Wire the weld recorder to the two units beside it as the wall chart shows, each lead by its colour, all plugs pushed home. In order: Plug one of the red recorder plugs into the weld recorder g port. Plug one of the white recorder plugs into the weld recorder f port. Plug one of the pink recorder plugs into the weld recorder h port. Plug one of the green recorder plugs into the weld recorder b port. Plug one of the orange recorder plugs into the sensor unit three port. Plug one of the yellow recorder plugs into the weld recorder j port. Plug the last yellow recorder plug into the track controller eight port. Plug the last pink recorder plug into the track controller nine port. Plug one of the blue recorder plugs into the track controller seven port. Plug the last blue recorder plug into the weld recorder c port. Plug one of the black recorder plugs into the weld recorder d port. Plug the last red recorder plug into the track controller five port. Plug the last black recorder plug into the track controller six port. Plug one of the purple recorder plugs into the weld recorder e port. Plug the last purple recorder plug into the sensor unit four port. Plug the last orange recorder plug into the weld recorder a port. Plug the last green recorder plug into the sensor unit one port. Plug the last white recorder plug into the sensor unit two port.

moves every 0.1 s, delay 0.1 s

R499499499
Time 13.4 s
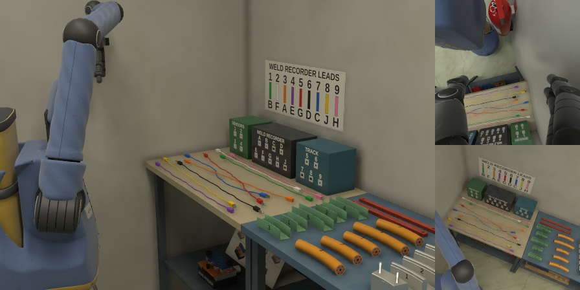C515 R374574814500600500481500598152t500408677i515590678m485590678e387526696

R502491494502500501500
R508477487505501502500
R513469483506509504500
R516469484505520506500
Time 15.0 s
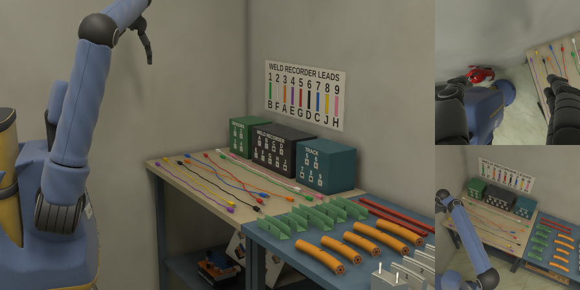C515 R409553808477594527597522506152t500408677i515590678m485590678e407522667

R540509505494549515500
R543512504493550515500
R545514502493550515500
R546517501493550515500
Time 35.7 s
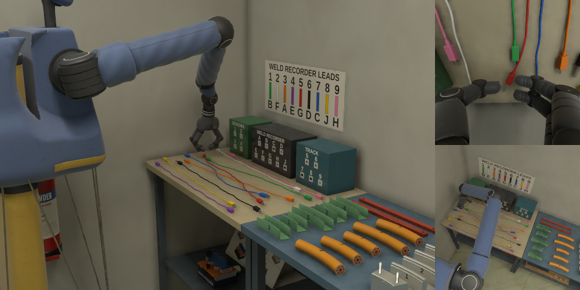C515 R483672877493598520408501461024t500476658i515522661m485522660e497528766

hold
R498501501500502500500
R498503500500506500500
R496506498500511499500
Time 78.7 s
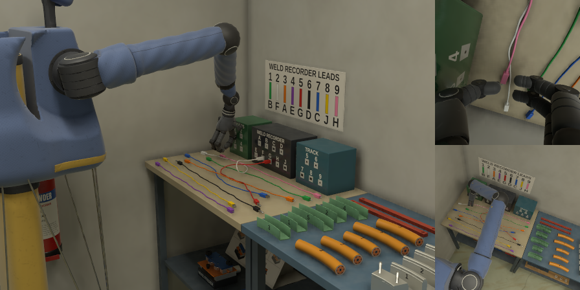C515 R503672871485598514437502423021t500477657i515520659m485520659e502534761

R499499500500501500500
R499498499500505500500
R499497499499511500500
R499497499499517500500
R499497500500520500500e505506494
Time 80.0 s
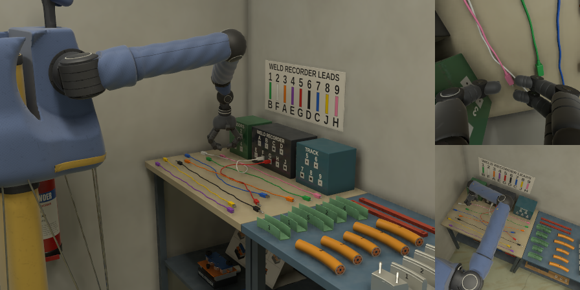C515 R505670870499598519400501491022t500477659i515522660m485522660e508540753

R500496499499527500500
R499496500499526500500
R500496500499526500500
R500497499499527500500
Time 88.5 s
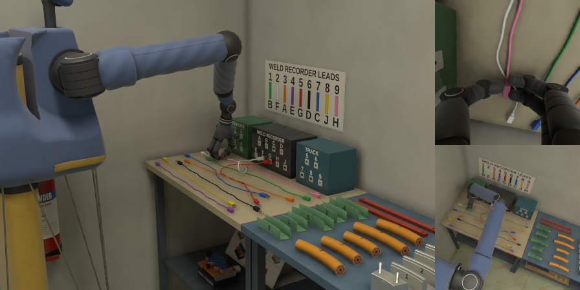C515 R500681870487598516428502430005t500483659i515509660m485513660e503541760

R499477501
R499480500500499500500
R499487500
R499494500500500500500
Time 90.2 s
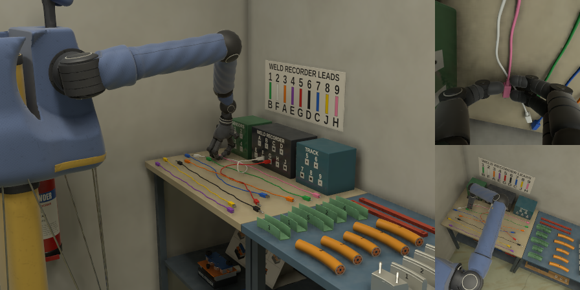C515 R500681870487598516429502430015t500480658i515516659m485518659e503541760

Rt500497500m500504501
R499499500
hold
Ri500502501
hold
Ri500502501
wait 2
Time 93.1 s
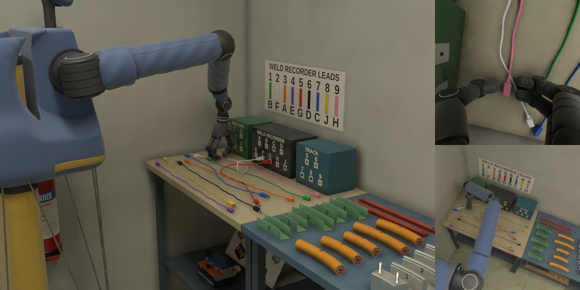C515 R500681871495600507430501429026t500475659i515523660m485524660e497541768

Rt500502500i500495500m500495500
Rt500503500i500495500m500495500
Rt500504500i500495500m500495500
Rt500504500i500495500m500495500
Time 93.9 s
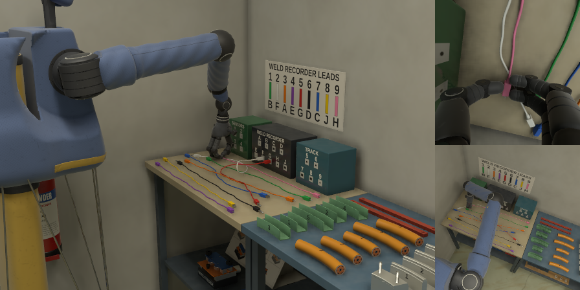C515 R500681871495600507430501429008t500482659i515512660m485513661e497541768

Rt500507496i500494497m500493497
Rt500510495i500494496m500492496
hold
hold
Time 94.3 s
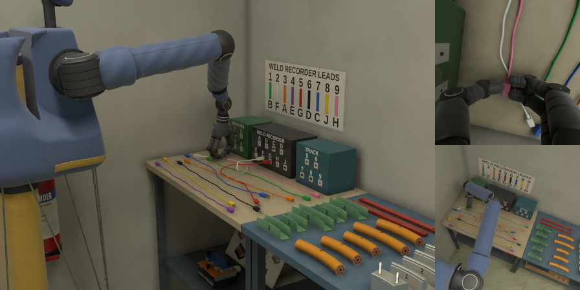C515 R500680871495600507430501429006t500483659i515511660m485512660e497541768

R497495503t500509495i500493496m500492496
R496492506t500510495
R495490507
R495491506
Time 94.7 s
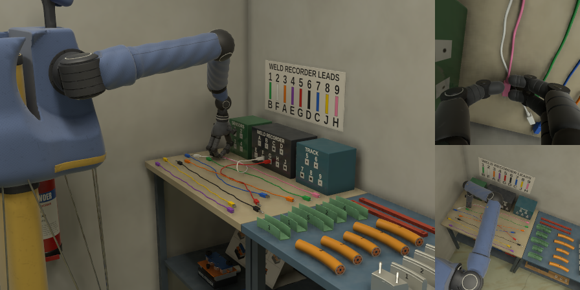C515 R500679873495600507430501429006t500483659i515511660m485512660e497540769

R497494503t500511494i500491495m500491495
R498497501
hold
Rt500512493i500490495m500489495
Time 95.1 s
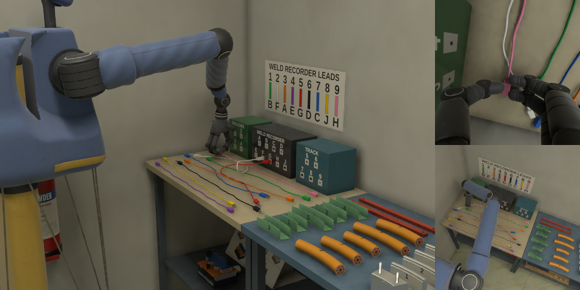C515 R499677874495600507430501429006t500483659i515511660m485512660e496539770

R498499501
R496500505500504500500t500513492i500490494m500489494
R493501510500508500500
R491502514499511500500t500514491i500489493m500488493
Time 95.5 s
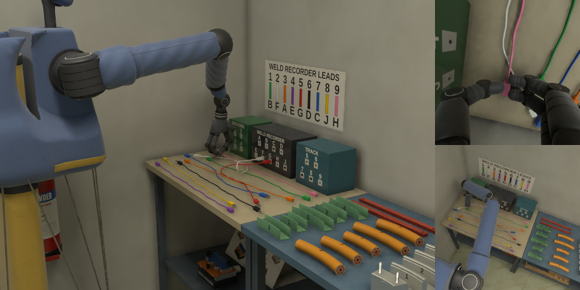C515 R498677875495600507427501431006t500483659i515511660m485512661e496540770

R491502515499512500500
R493505511500508500500
R496507505t500512494i500491495m500490495
R497505501500501500500t500504498i500497498m500496498
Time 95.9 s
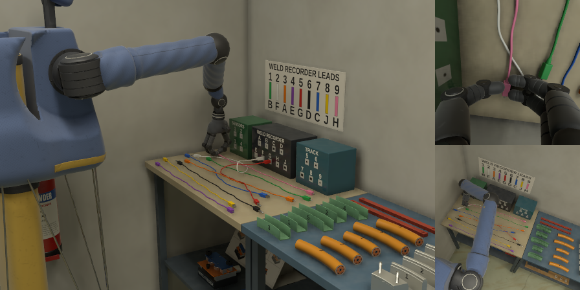C515 R496679880495600507419500441006t500483659i515511660m485512661e493544774

Rt500499500i500501500m500501500
R499499500t500498500i500502500m500502500
Rt500496500i500504500m500503500
Rt500496500i500505500m500504500
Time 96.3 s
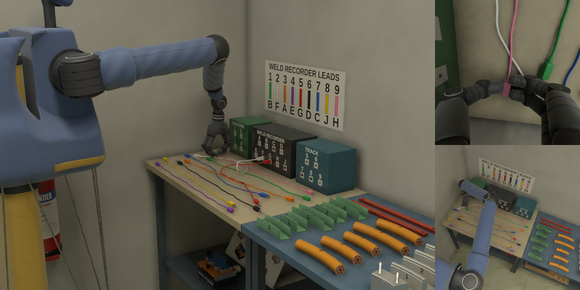C515 R495680881495600507419500442009t500481659i515512660m485514661e493545775

Rt500492500i500510500m500509500
Rt500496500
Rt500499499m500505499
hold
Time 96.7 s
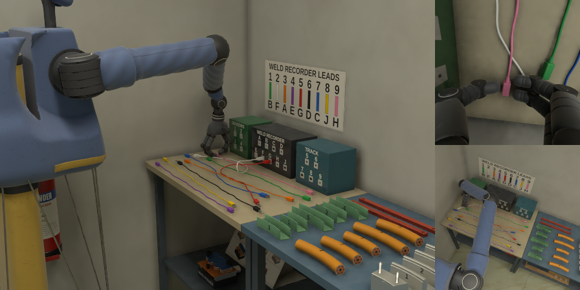C515 R495680881495600507419500442024t500475659i515521660m485522661e492545775

hold
hold
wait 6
R499500500503500501500
R499501500507501503500
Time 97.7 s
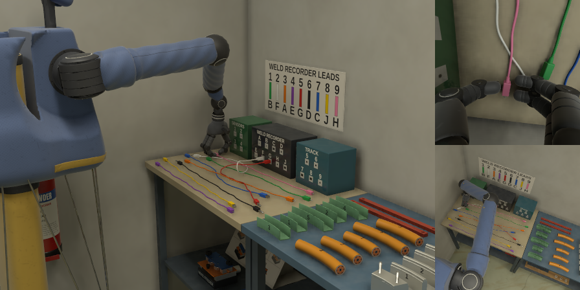C515 R495680881495600507419500442024t500476658i515522661m485522660e493545775

R500501499508501504500
R500500498507501504500
hold
R499500500502500501500
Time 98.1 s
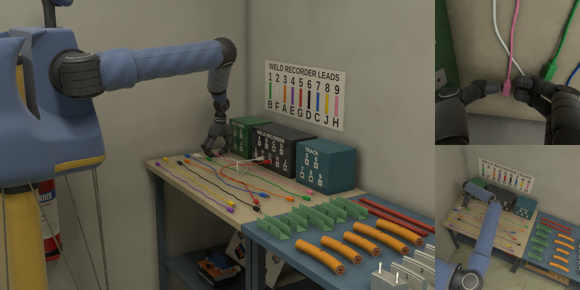C515 R496681881490598517418502443024t500476658i515522660m485522660e499547767

hold
Rt500507500i500495500m500495500
hold
Rm500495500
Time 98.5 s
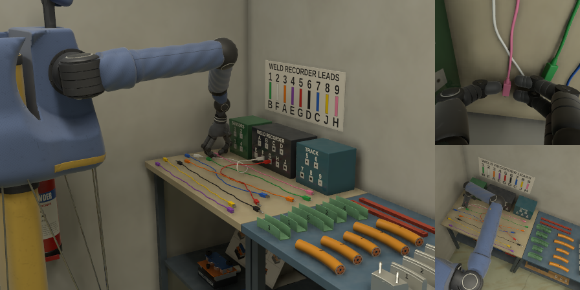C515 R495681881490598518418502443018t500480658i515520660m485520660e500548766

Rt500503500i500496500m500495500
Rt500502500i500496500m500495500
Rt500503500i500496501m500499500
Rt500498500i500496501m500501500
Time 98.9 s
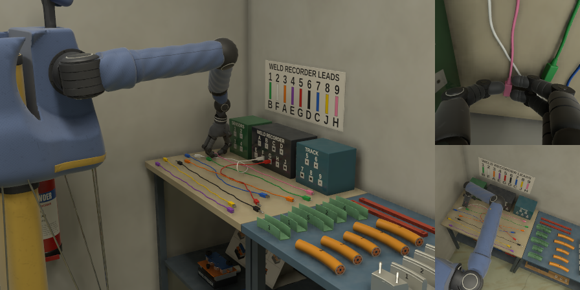C515 R496681881490598518418502443010t500483659i515515659m485515660e500548765

Ri500496501
Rt500505497i500496498m500494498
Rt500513493i500492495m500488495
Rt500518490i500489493m500485492
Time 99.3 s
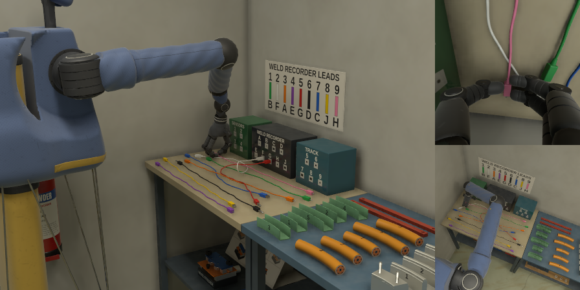C515 R496681881490598518418502443007t500484658i515512659m485515660e500548765

Rm500486492
Ri500489494m500485493
Rt500516490
Ri500488494
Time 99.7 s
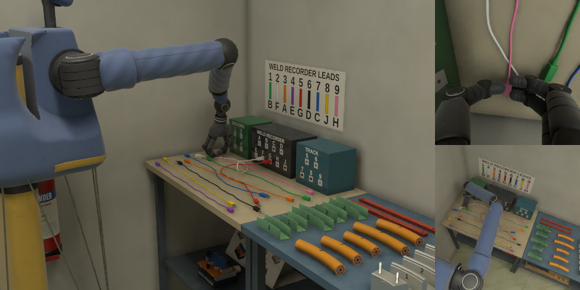C515 R496681881490598518418502443006t500485658i515512659m485515660e500548765

Rm500485492
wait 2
R498489500
R498476499500501500500
R499461492500506500500
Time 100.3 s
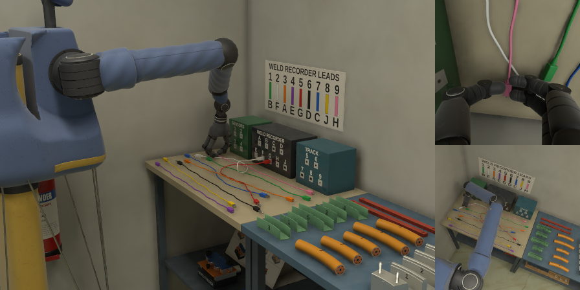C515 R496680881490598518418502443005t500485658i515511659m485515660e501547765

R500454483500511500500e512473478
R502448472500518501500e518470466
R503447463499524501500e521473458
R508453454499526502500e523478451
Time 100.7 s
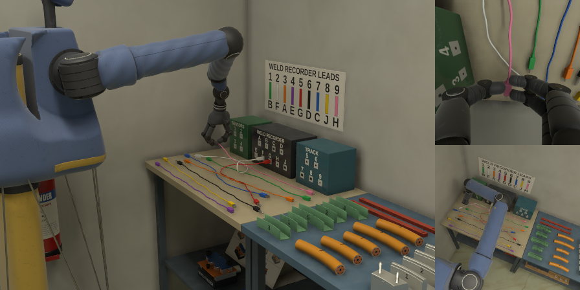C515 R496663874493598520410502456005t500485658i515511659m485515660e506536755

R513463449499527502500e523484447
R518477448499527502500e521492449
R521487448498528502500e519499451
R525496447499528502500e518504450
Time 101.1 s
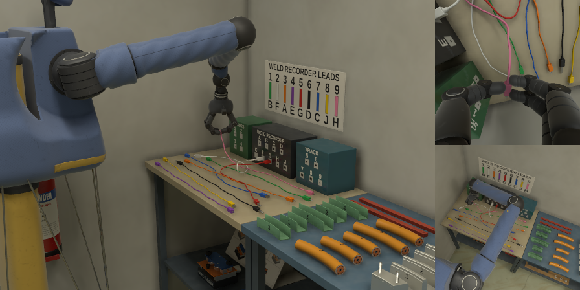C515 R501647854499597522400501493005t500485658i515511659m485515660e516527732

R528502443499528502500e517507447
R530505442499527502500e515509447
R530507442499526502500e512509449
R531511445500527501500e510512452
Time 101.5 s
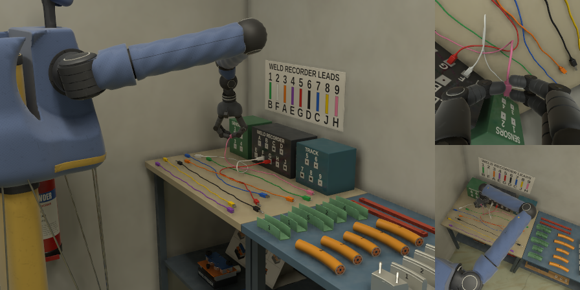C515 R513647831505598521406498533005t500485658i515511659m485515660e523529710

R533516448500527501500e508516456
R536525454500527501500e507521462
R538532461500527501500e506526470
R537533472500524500500e504524483
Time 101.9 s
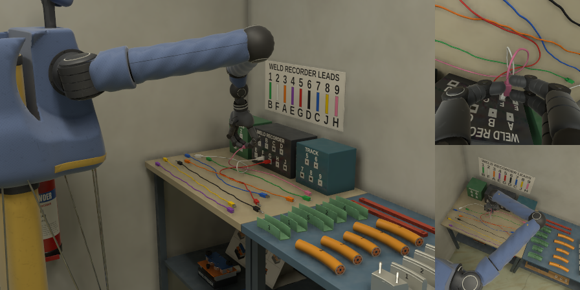C515 R528654809511597519425496566005t500485658i515511659m485515660e526535690

R534530482500520500500
R531523495500512499500
R528517504
R523512510
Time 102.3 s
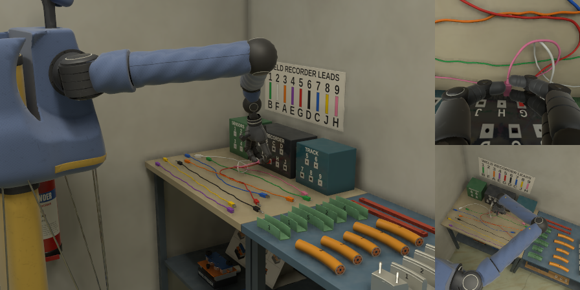C515 R543667800515598516447495584005t500485658i515511659m485515660e527543686

R518509511
R510504507
hold
hold
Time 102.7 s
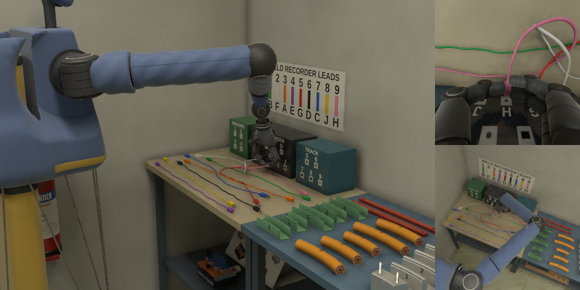C515 R551672804516598515447495585005t500485658i515511659m485515660e528547690

hold
hold
hold
hold
hold
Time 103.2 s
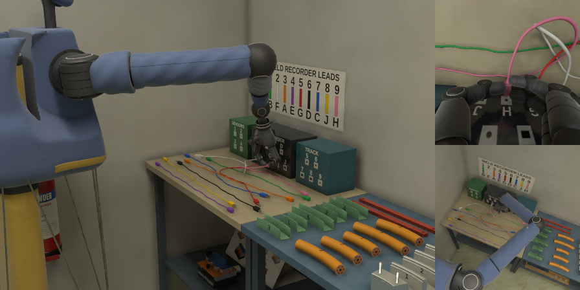C515 R551672804516597516447495584005t500485658i515511659m485515660e528547690

hold
R501499503
R504500506
R506501506
R505500505
